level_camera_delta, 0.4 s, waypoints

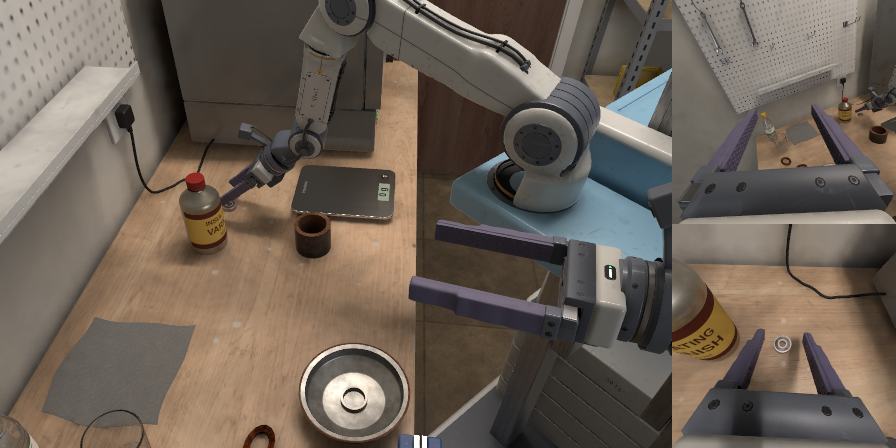R -232 726 909, -72 67 17, 23 0 97, 56. L 83 329 319, -93 7 36, 37 17 91, 80. Camera 775, 0 67 74, 100 1 0

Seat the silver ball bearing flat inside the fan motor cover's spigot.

R496528500 L500500500
